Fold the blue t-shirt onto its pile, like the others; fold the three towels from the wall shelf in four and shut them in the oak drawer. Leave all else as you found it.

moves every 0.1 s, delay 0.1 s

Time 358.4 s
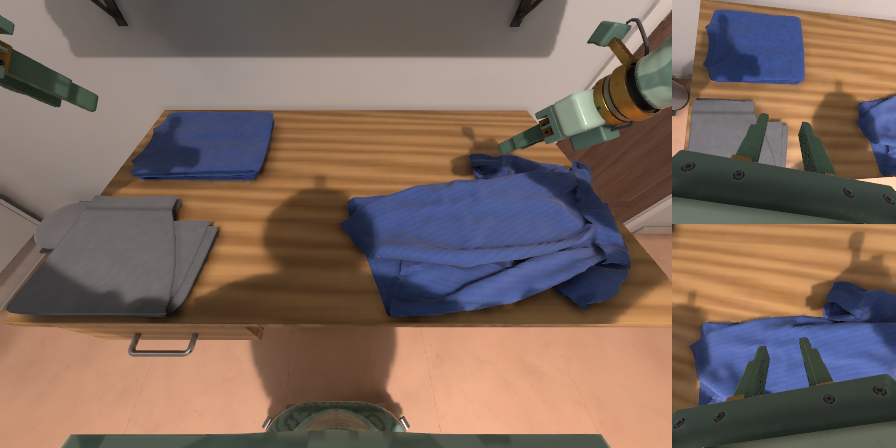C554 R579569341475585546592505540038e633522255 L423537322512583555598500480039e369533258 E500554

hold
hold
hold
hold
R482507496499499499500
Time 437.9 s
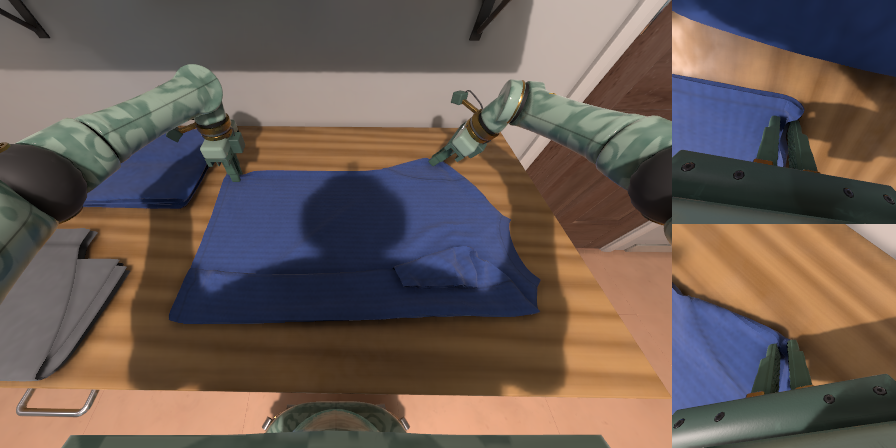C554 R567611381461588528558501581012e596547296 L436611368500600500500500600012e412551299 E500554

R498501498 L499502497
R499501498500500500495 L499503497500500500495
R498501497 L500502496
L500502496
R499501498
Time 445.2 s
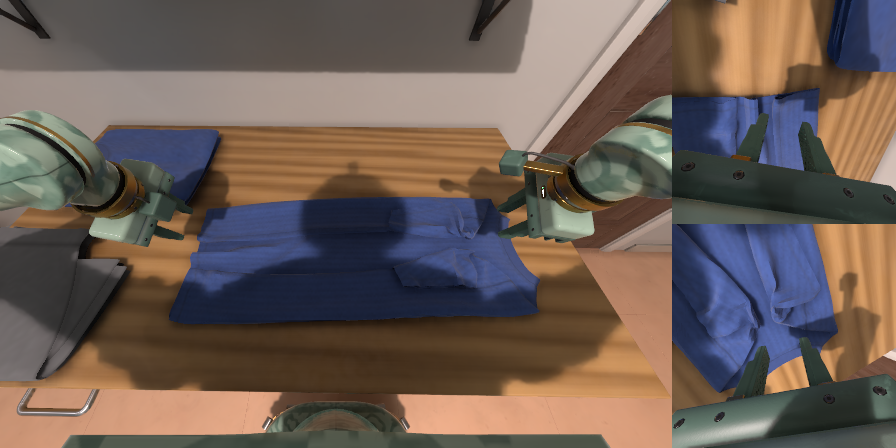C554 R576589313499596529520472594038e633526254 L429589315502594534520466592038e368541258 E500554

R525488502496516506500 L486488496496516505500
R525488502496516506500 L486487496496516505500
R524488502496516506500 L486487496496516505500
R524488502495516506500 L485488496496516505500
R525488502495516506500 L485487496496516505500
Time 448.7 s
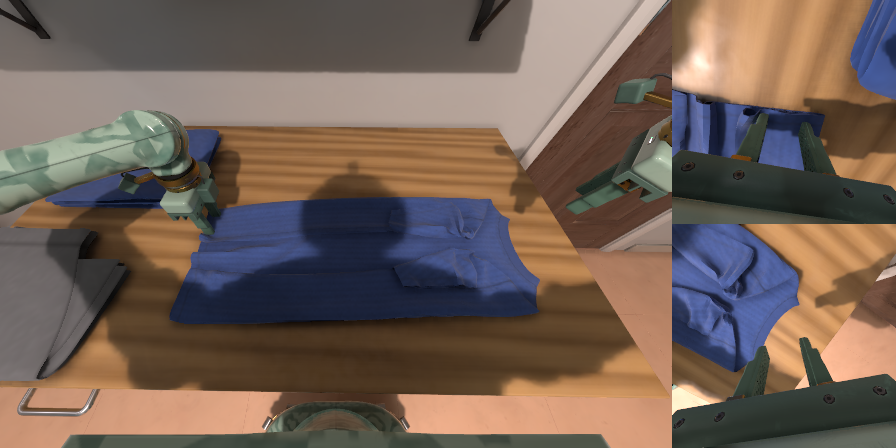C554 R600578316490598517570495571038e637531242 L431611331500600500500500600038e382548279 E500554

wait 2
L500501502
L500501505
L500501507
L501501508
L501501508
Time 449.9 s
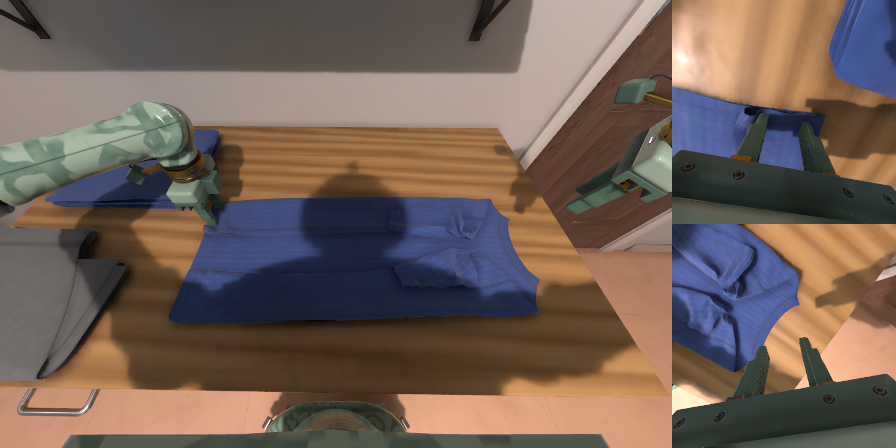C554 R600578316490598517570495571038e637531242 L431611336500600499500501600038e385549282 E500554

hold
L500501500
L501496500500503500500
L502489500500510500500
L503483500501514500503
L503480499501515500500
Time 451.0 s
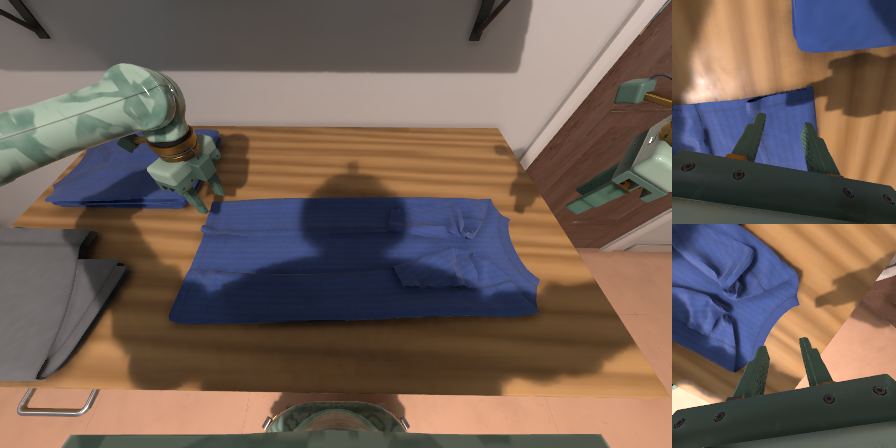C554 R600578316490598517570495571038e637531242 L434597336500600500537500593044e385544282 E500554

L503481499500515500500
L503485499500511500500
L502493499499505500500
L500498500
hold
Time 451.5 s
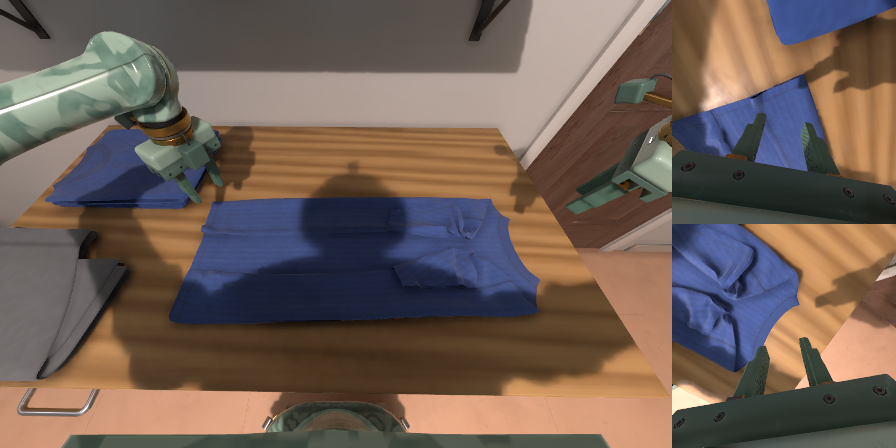C554 R600578316490598517570495571038e637531242 L435591336500600500554500584044e386541284 E500554

hold
B500497500
B500490500
B500480500
B499469499
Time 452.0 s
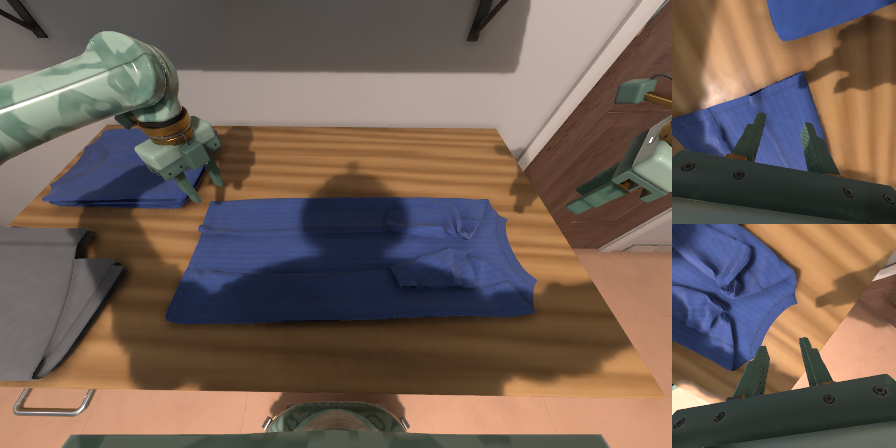C554 R601578316490598517570495571038e637531242 L436591336500600500554500584044e385541284 E500554

B499459499
B499452499
B499447499
B498444499
B498443500
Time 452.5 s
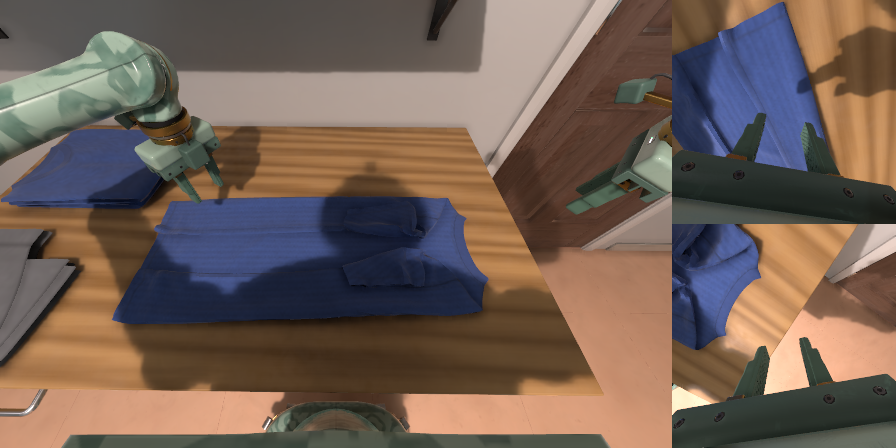C554 R600578316490598517570495571038e634531242 L435591336500600500554500584044e383541284 E500554

B498445499
B499449499
B499455499
B499462500
B499472500
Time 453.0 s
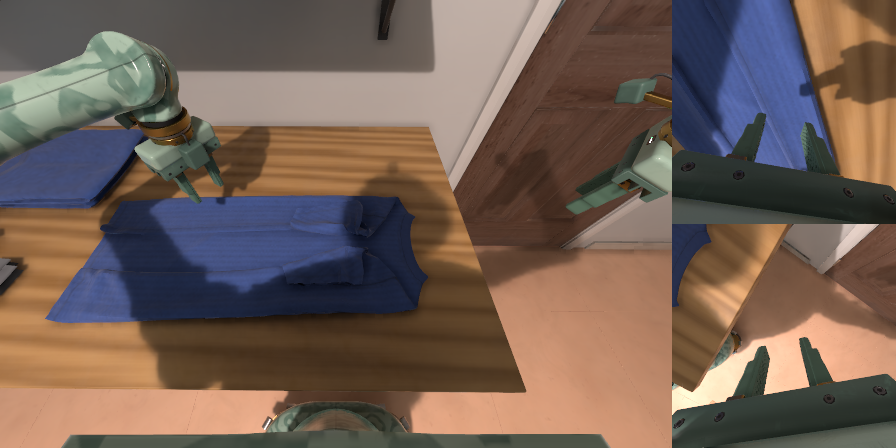C554 R600578316490598517570495571038e635531242 L435591336500600500554500584044e383541284 E500554

B500482499
hold
hold
hold
hold
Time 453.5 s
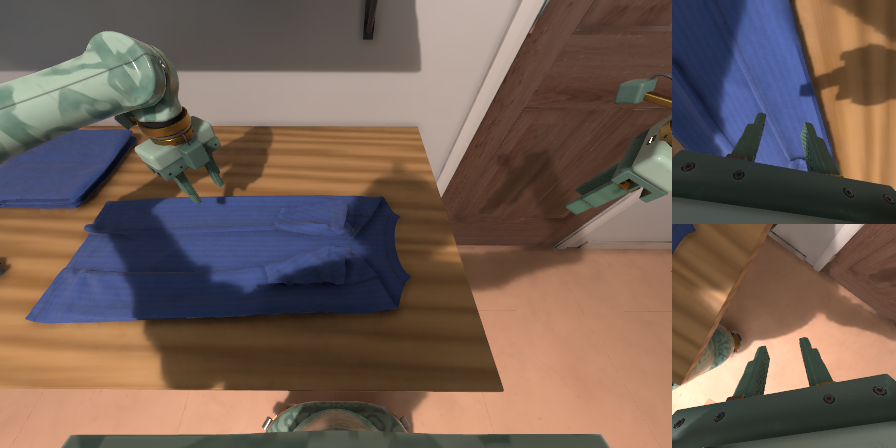C554 R600578316490598517570495571038e638531242 L435591336500600500554500584044e386541284 E500554

hold
hold
hold
R484505493499505500500 L520502501501506500500
R469510487498510500503 L540504503502512501500
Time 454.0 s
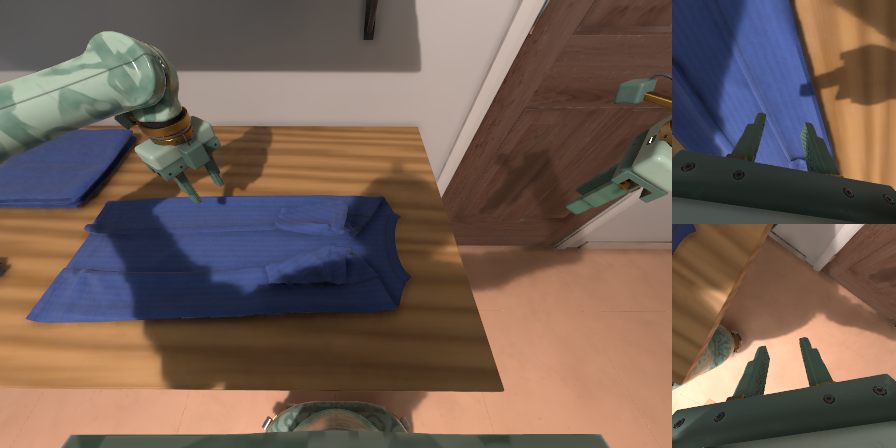C554 R600578316490598517571495570038e637531242 L436591336500600500555500584044e386541284 E500554

R463512486497511500500 L548505504502515501500
R463512486497511500500 L547505504502515501503
R462512485497512500500 L547505504502514501500
R462512485497512500500 L547505504502514501500
R463512485497511500500 L547506504503515500500
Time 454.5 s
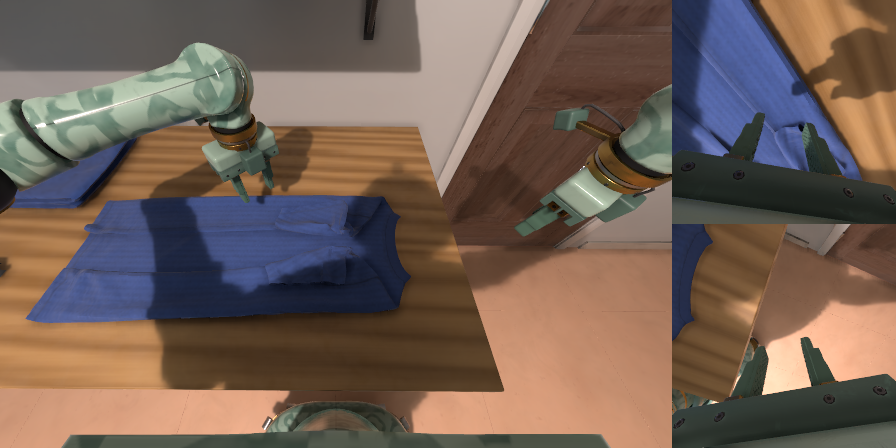C554 R579585308495599513584497554041e635529249 L462594338498600503575499566047e401543295 E500554

R463512485497511500500e488492528 L547506504503515500500
R462512485497512500503e485490531 L548505504503514501500
R463511485497512500500 L547504504503514501500
R462511485497511501500 L547505504502515500500
R462512485497511501500 L547505504502515500500
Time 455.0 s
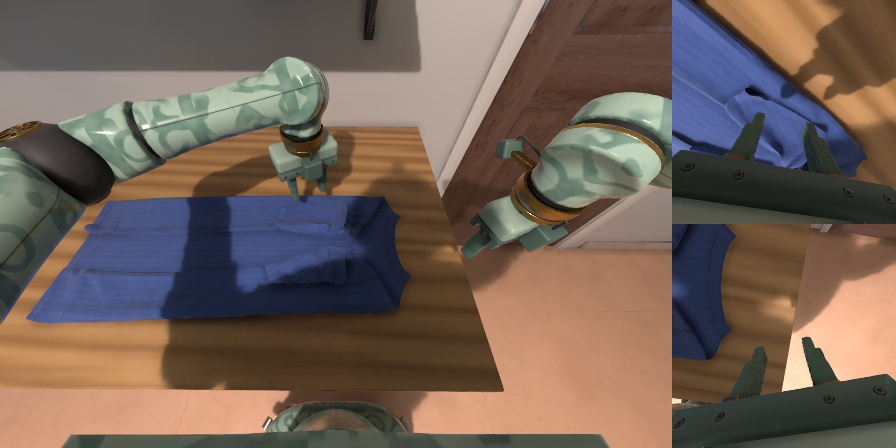C554 R559591300498600508594499534044e627525266 L488597341497600508591499542047e423547303 E500554

R462512485497512500500 L548505505503514500500
R462512486497512500503 L548504505503514500500
R462512485497512501500 L548504504503515501500
R463512485497512501500 L547505504503515501500
R462511485497512500500 L547505505503514500500
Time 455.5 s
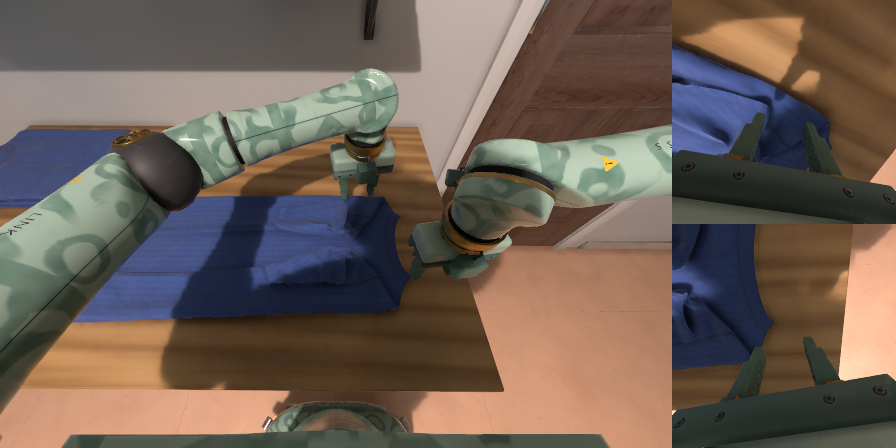C554 R539598292500600503599500513047e612527286 L514600343498599512599500516047e448550304 E500554

R464511486497511500500 L544504505503513500500
R478507491 L527502503502509500500
R493502497500502501500 L509500500
R499499500
hold
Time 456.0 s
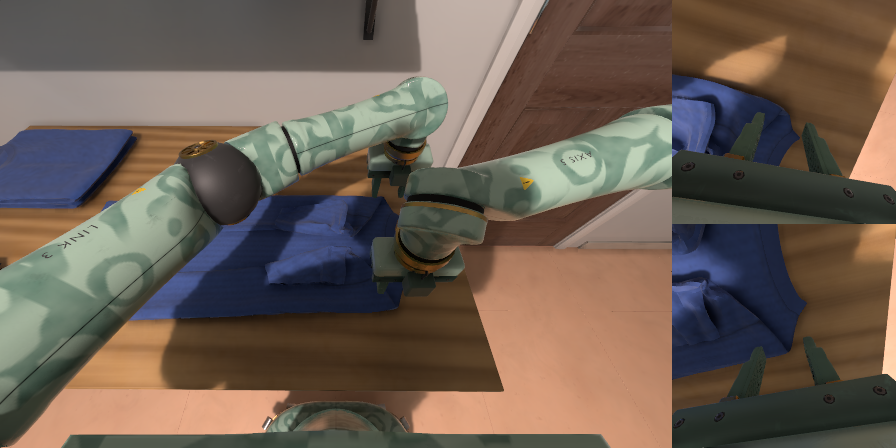C554 R527602288500600500600500500047e597533296 L529602344500599514600500500047e467550299 E500554

hold
hold
R498513497500500504500e505509498 L498512496500499504500
R495525494500500508500e509520495 L497523493500499508500
R497519496500500506500 L498517495500500506500
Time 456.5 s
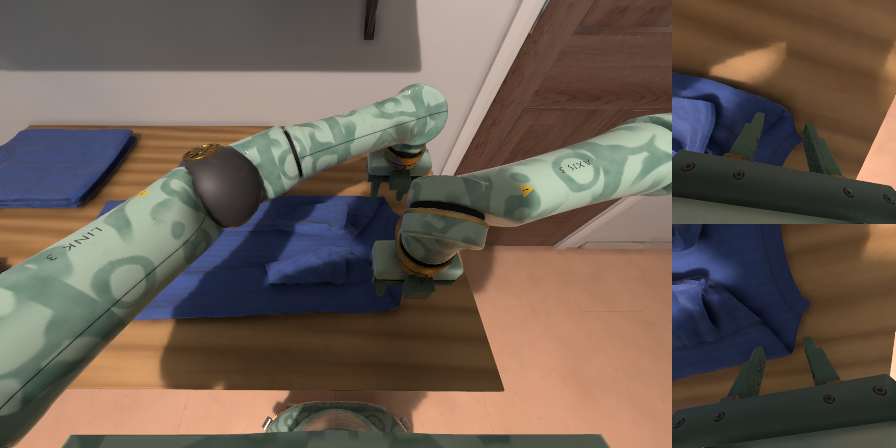C554 R526606287496600500600504500047e598534296 L528606343496599514600504501047e468551299 E500554

hold
R499500499 L499500499
hold
hold
R500503500 L500503499
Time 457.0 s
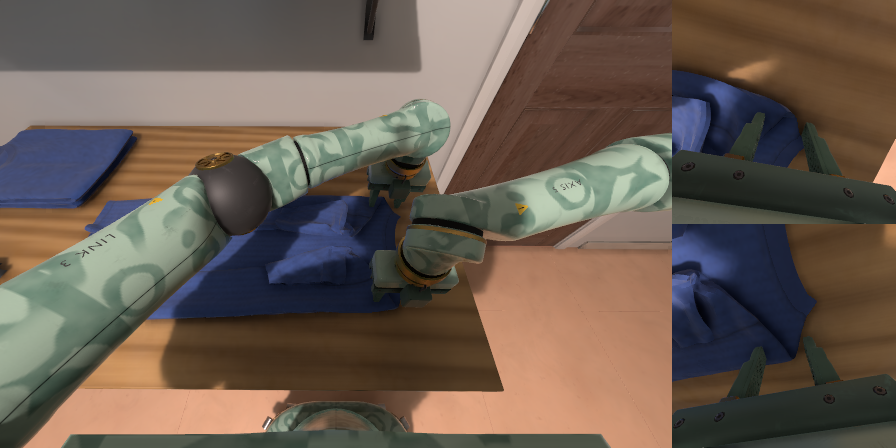C554 R525610286492600500600508500047e600539295 L528609343492599514600508501047e470553298 E500554

R500507500 L500507499
R500510500 L500509500
R500509499 L500508500
R500505499
hold
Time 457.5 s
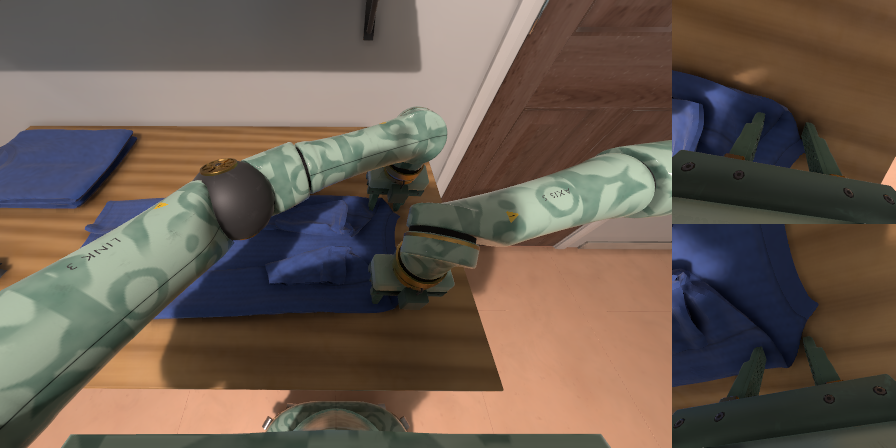C554 R526613287492600500600508500048e600541295 L528612343492599515600507501047e470554297 E500554

L500503499
hold
L500503499500500501500
hold
R500503499500500501492 L499503499500500500494
R499502499 L498504499
R497502499500500500492 L497503500500500501490
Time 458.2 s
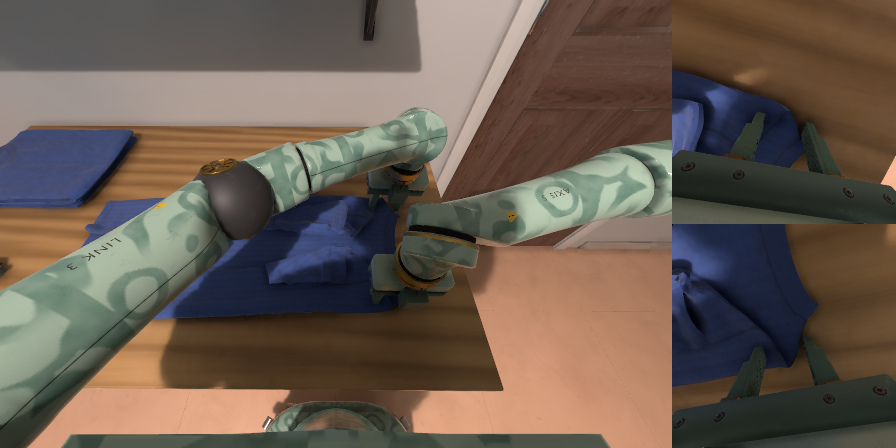C554 R526613287492600500600508501040e600541295 L528612343493599515600507501042e470554297 E500554

R496502499 L496503500500500501490
R497502500500500500494 L496503500500500500493
R497502500 L495503500
R497503500499500500492 L496503499499500500493
R497503500 L496503500
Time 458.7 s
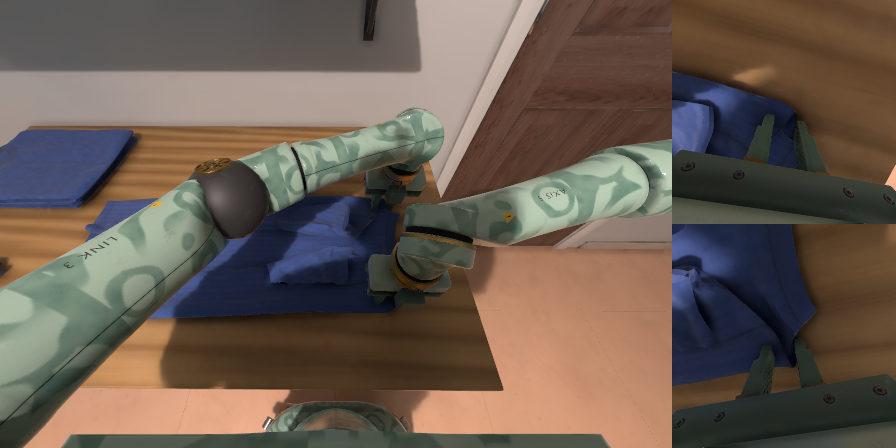C554 R524613287492600500600508501026e599541296 L527612343492599515600508501025e468555298 E500554

R498503500500500499492 L497504500500500500492
R497503500 L496504500
R497503500500500499493 L496504500500500500494
R497503500 L496504500
R497503500 L496504500
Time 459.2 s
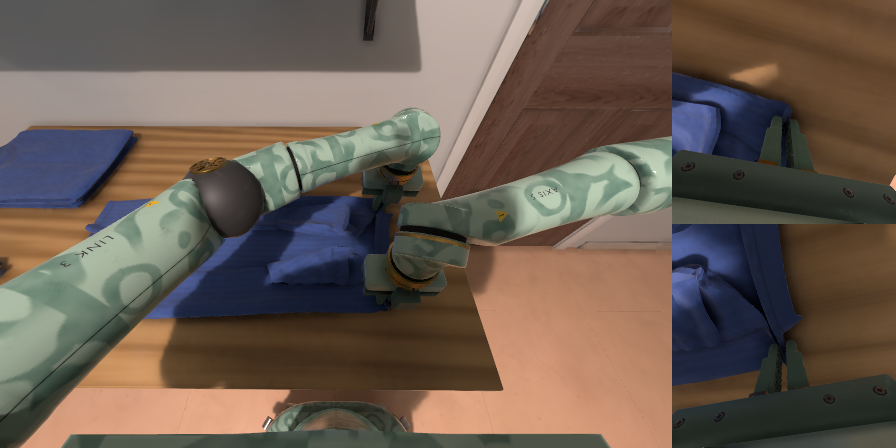C554 R522613287492600500600508501008e597542297 L525612343492598515600508501007e467555299 E500554

R496503500 L496504500
R496503500 L496504500
L496504500
R499501499 L497502500
R498489499 L497491500
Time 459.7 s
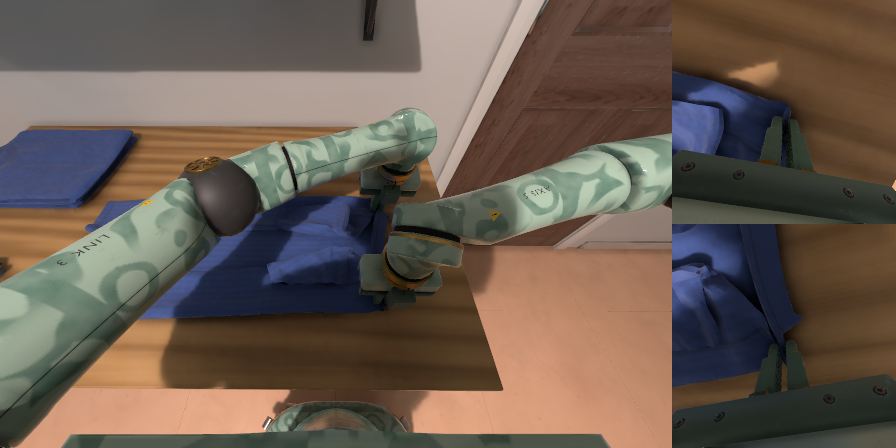C554 R521613287492600500600508501008e595542297 L524612343492598515600508501007e465555299 E500554

R498478499 L496481500
R498482500 L497483500500500500495
R499493499
hold
hold
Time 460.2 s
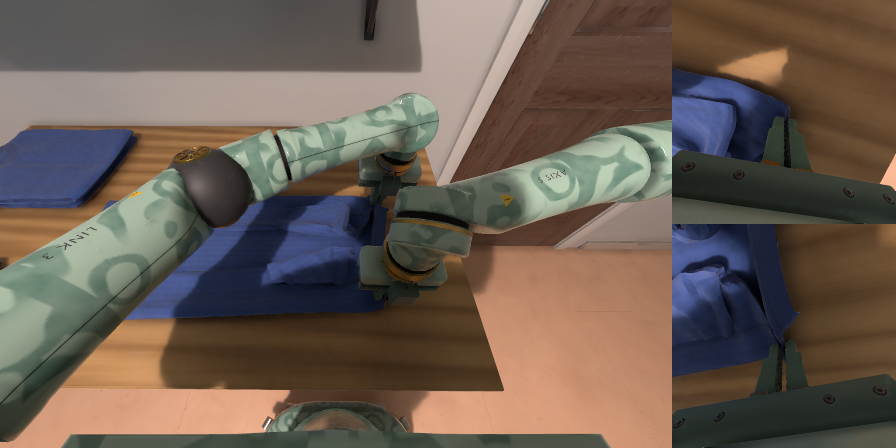C554 R521606286492600500600508501007e595538297 L523606343492599515600508501003e463552300 E500554

hold
hold
hold
R494488499500500497500 L494488500499500496500
R488476499500500493500 L488476499499501493500
R484472499500500491500 L483471500499501492500
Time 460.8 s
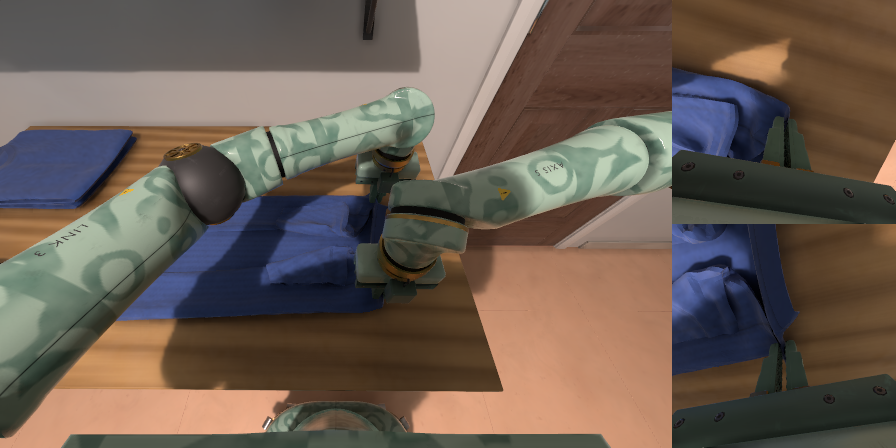C554 R519603286495600500600505501007e593536298 L521603342496599514600504501003e461552301 E500554

R485473499500500491500 L484472500498500492500
R486472499500500491500 L486472500498500492500
R486472499500500491500 L486472499498501492500
R485472499500500492500 L485472499498501492500
R485472499500500492500 L485472499498500492500
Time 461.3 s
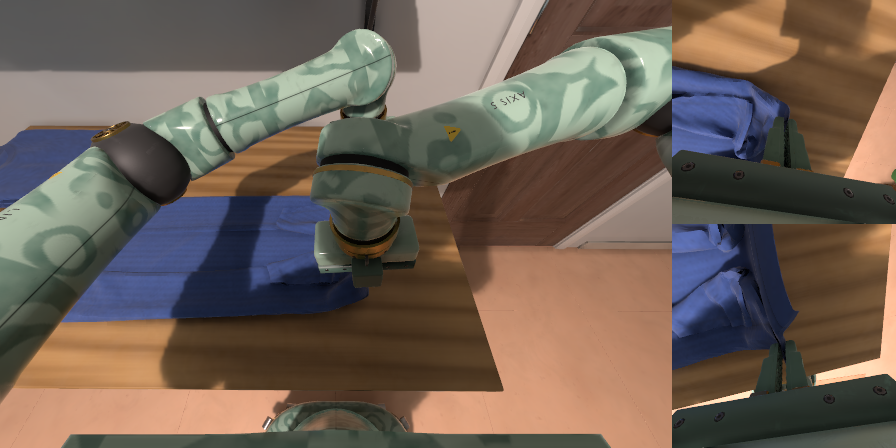C554 R511588286513599500599487501007e575523303 L513587342511599512599489499003e445548304 E500554

R486472499500500491500 L486472500498500492500
R487474499500500492500 L487474500499501492500
R491484499500500495500 L492483499
R497495499 L497494499500500498500
hold
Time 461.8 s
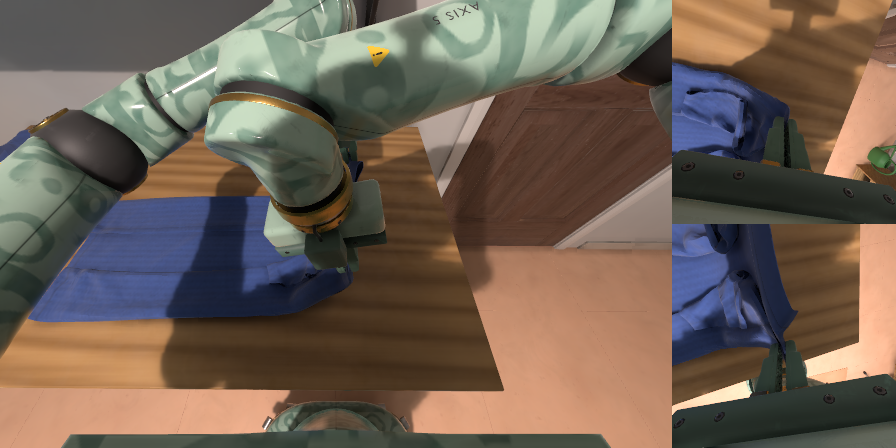C554 R505576286525597500597475501007e562511301 L507575342523597510597477499003e434544305 E500554

hold
hold
hold
hold
B500503500
B500510500
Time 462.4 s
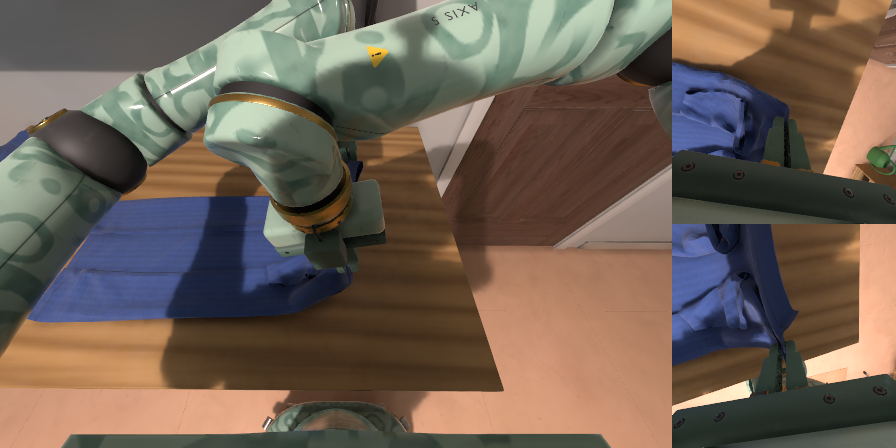C554 R505576286525597500597475501007e561511301 L507576342523597510597477499003e433544305 E500554

B499519500
B499527500
B499534501
B499541501
B499547501
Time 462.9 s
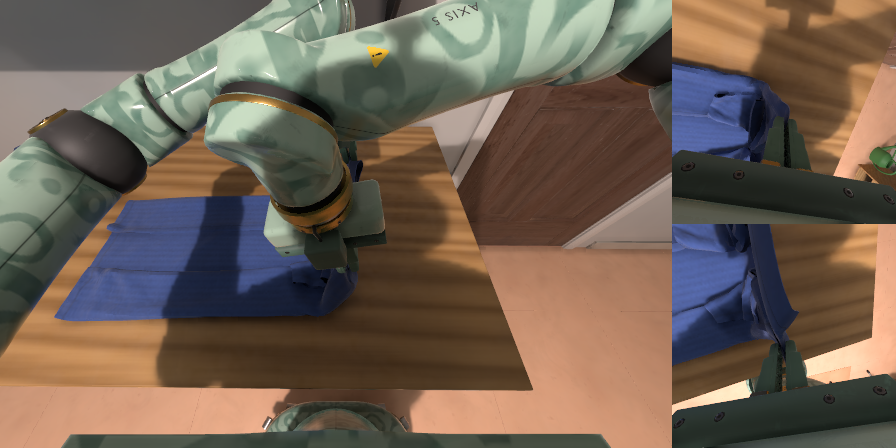C554 R505576286525597500597475501007e563511301 L507576342523597510597477499003e435544305 E500554

B499553501
B499558501
B498561501
B498563501
B498564501
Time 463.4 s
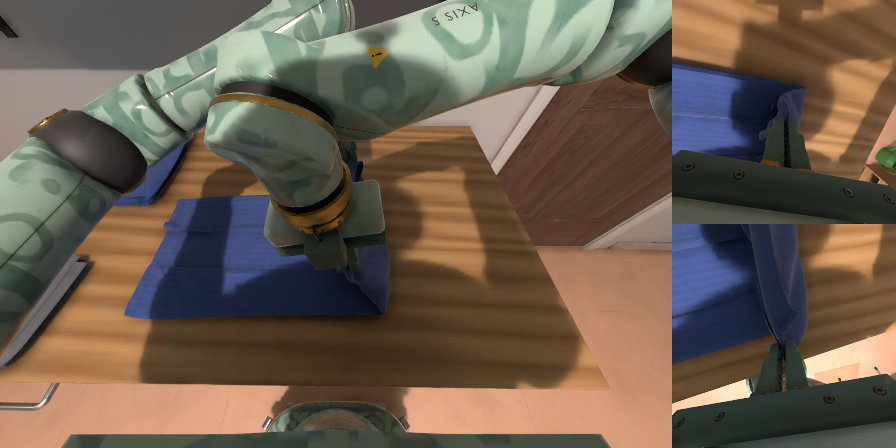C554 R505576286525597500597475501007e565511301 L507576342523597510597477499003e437544305 E500554

B499565501
B499564501
B498561501
B498558501
B498554501
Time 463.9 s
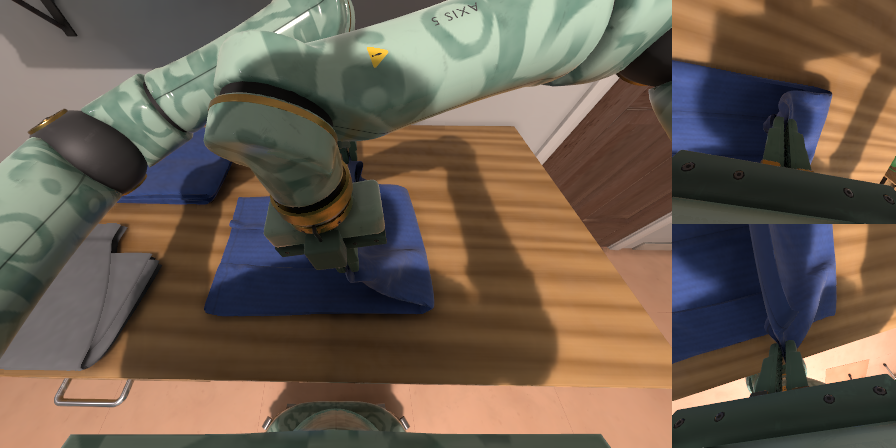C554 R505576286525597500597475501007e565511301 L507576342523597510597477499003e437544305 E500554

B499549501
B499542501
B499535500
B499528500
B500520500
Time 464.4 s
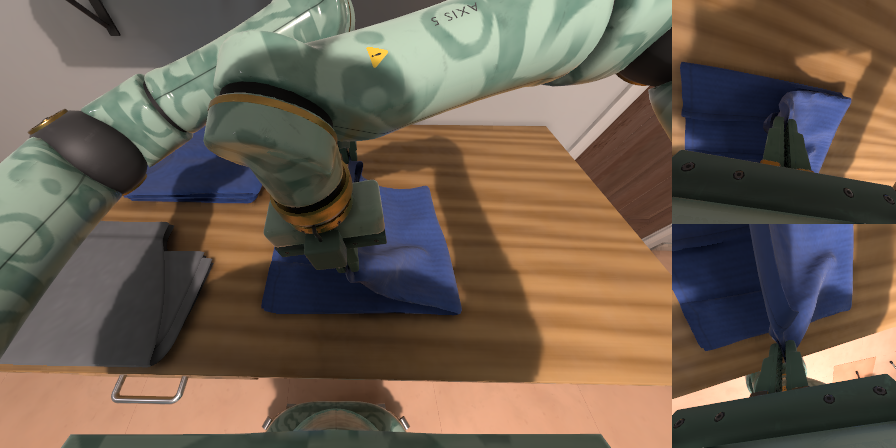C554 R505576286525597500597475501007e563511301 L507576342523597510597477499003e435544305 E500554

B500512500
hold
hold
hold
hold
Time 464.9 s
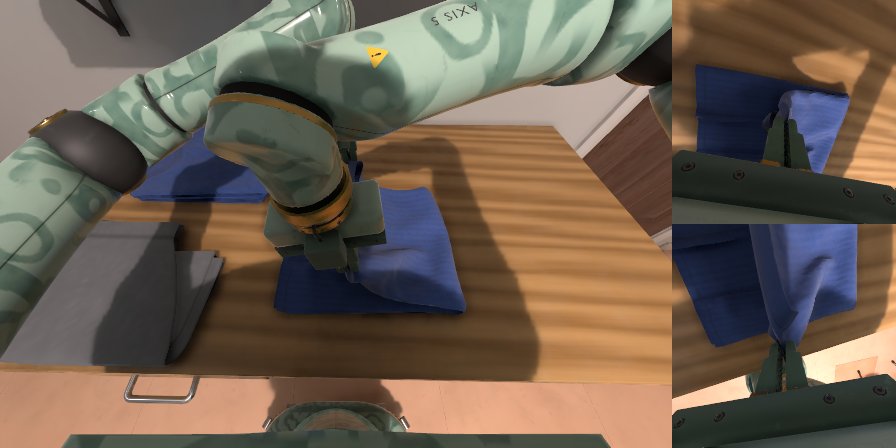C554 R505576286525597500597475501007e561511301 L507576342523597510597477499003e433544305 E500554

hold
hold
hold
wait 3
R495508499500500497500 L494508499500500496500
R491516499500500494500 L489516499500501493500
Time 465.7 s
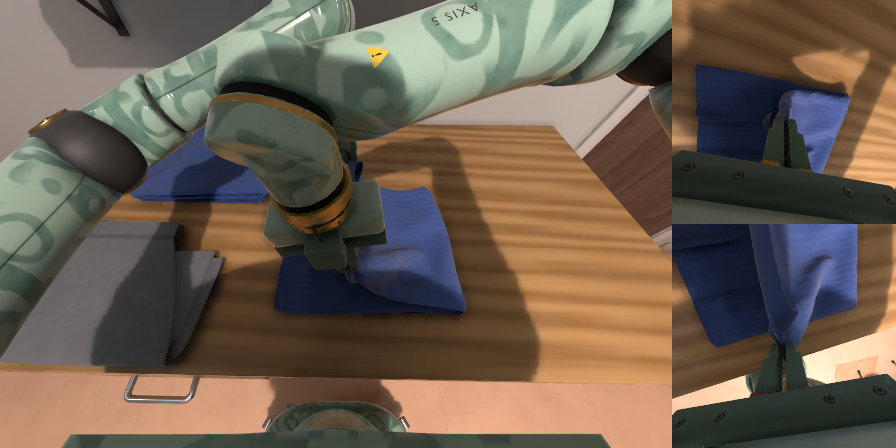C554 R505577286525597500597475501007e561511301 L507576342524597510597476499003e433544305 E500554

R488519499500501493500 L485519499500501491500
R489518499500501494500 L487518499500500491500
R490518499501500494500 L488519499500500492500
R489518499501500494500 L487519499500501492500
R488518498500500494500 L486519499500501491500
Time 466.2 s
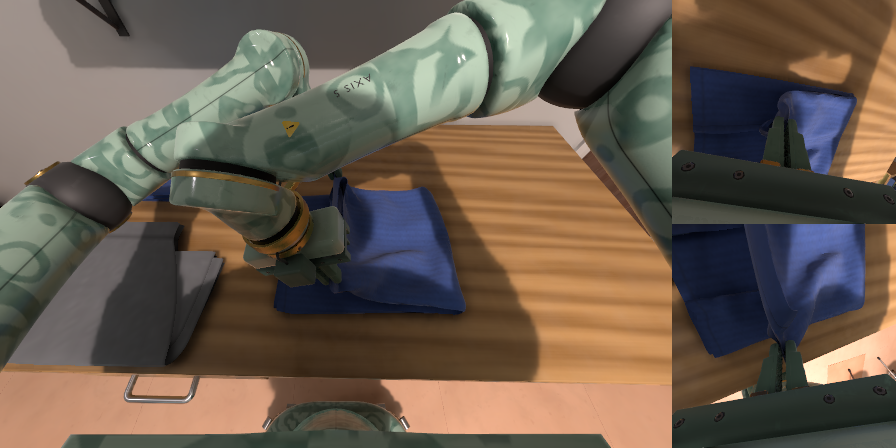C554 R499587286537593500593463500007e548516301 L500587342538592509592462498003e422557300 E500554

R489519498500500493500 L487519499500500491500
R490520499500501492500 L488519499500500491500
R491520499500500491500 L489520499500501491500
R491520499500500490500 L489521500499501491500
R492520500501500490500e470519490 L489521500499500491500
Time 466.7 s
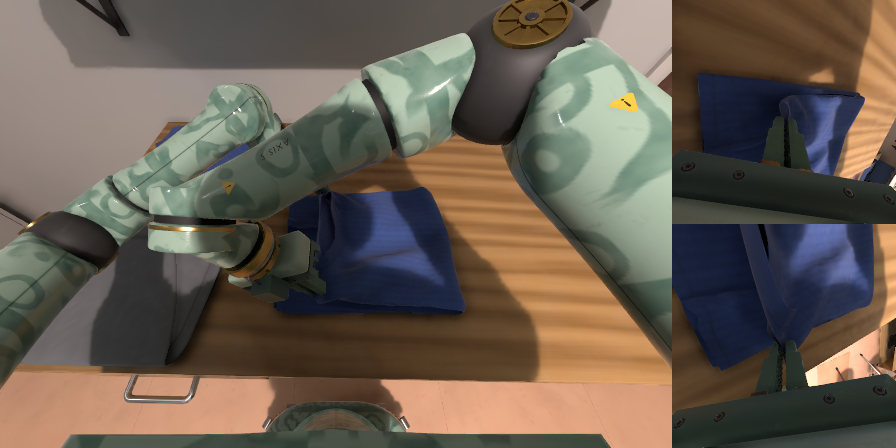C554 R493598286551586499586449500006e532522298 L493598342553584508585447497003e412571292 E500554

R493518500501499491500e480533495 L491518500499500492500
R494515501500498492500e491550499 L492515499499500493500
R495513499500500493500e497557498 L494513499499501495500
R497509497500502496500e499539497 L496508500500500497500
Re500514499 L499502500500500499500
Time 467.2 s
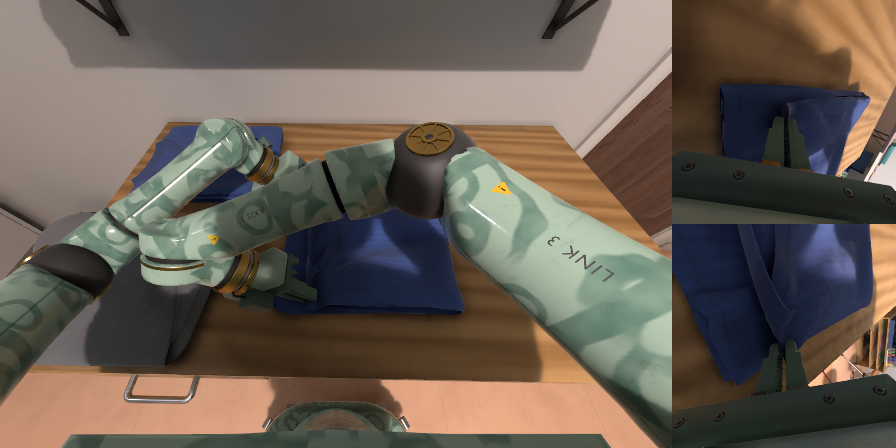C554 R490607285564577500577436500006e523542295 L488607342564577506577436497003e408579285 E500554

L500499499
hold
hold
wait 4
R499501498500500501507 L499501499500500500510
R499503498500500502518 L498503499500500500519
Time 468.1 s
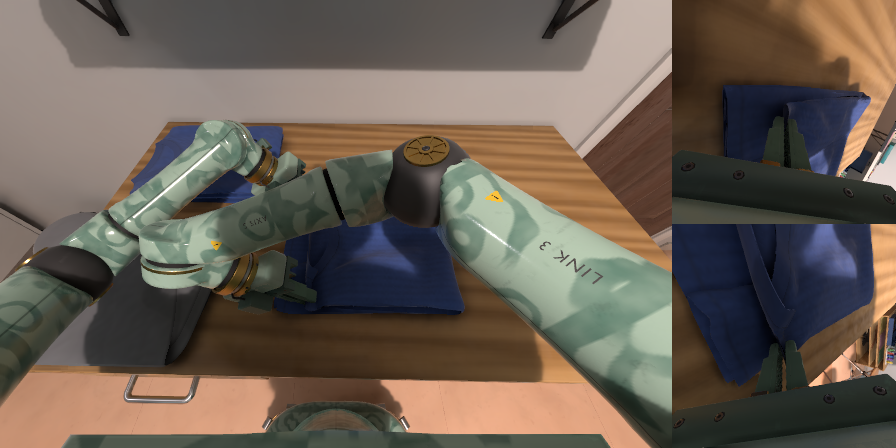C554 R490607285564577500577436500006e523545295 L488607342564577506577436497003e408580284 E500554

R499503498500500503500 L497503500
R498502499500500503500e502499501 L498501500
hold
R498499500500500501500 L497500499
R489498500500500506500 L489499500500500504500
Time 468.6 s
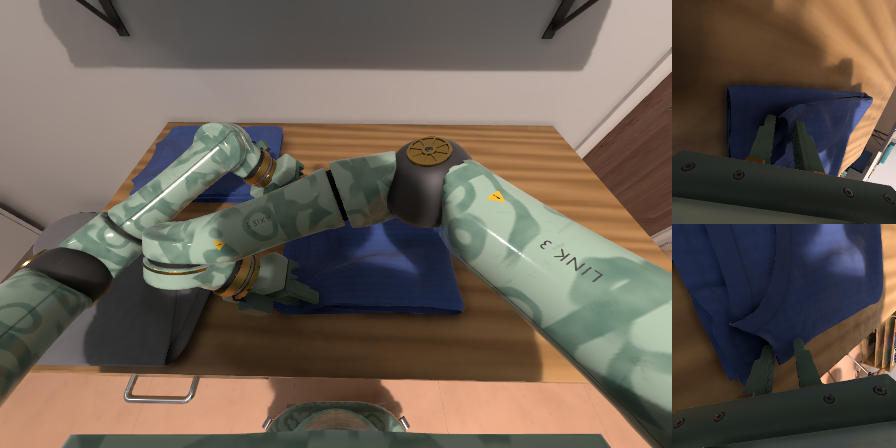C554 R489608285561579500579439499024e524546296 L487608342564577506577436497022e407580284 E500554

R480497500500500512500e502499501 L480498500499500509500
R476496500501500515500e504497502 L475496500499500513500
R476493500501500517504e507498504 L476492499499500515505
R483484500500500516500 L483484499500500515500
R491476500500500515509 L489476500501500515507
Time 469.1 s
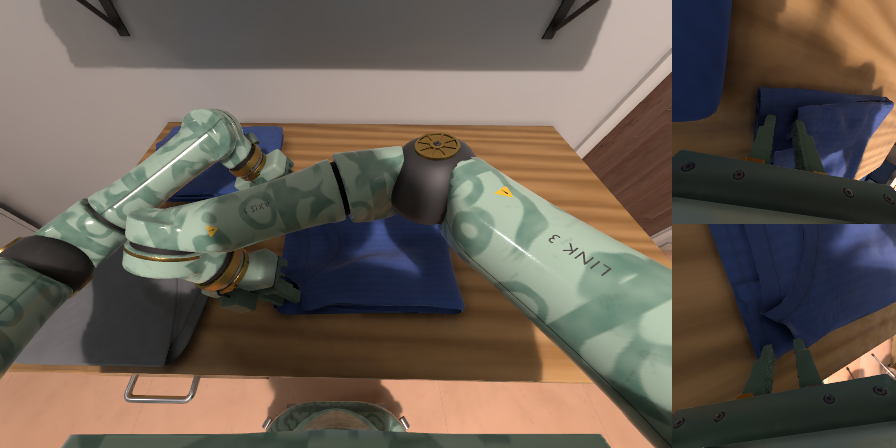C554 R479607285543590500590457499024e526546297 L477606342550587505587450498026e403574286 E500554

R495473500500500515500 L493472500502499514500
R496474501500500514500 L494474499502499513500
R497484501500500508500 L496484499501500508500
L499494500501500503500
hold
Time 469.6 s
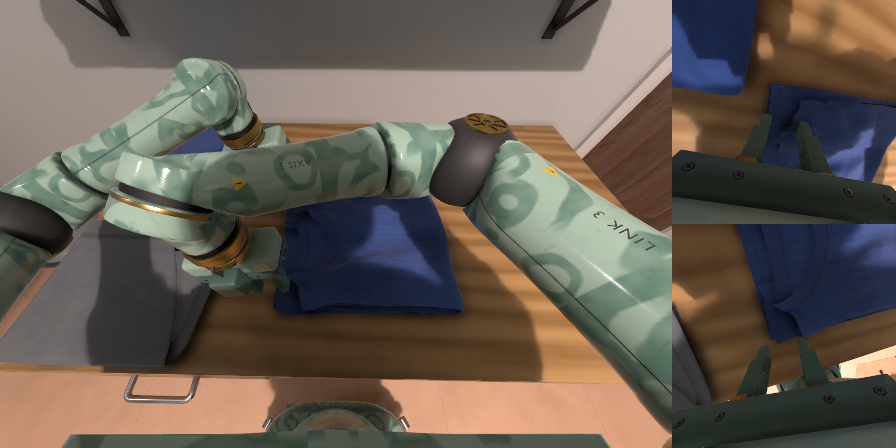C554 R475594286520598500598480499033e535543301 L473594342528595509596472498033e403561292 E500554

L500499499
hold
R500499499
hold
R500499498
hold
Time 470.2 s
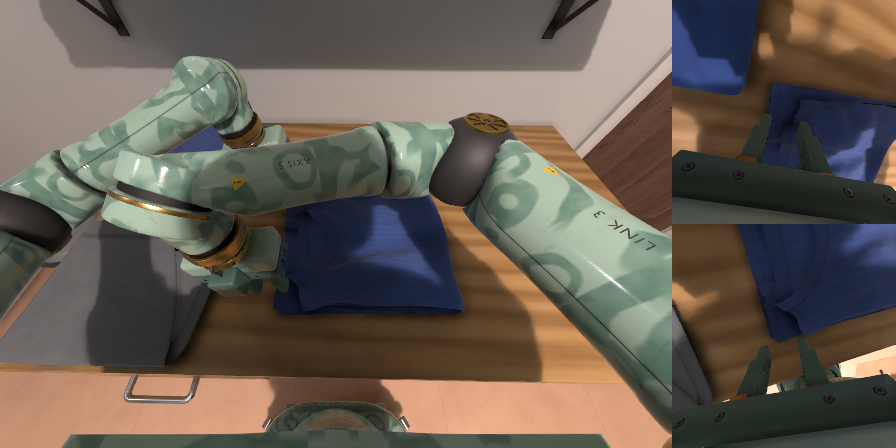C554 R475594286520598500598480499033e535543301 L473594342528596509596472498033e404560292 E500554

hold
hold
B501496500
B503484500
R501500500 B505469500
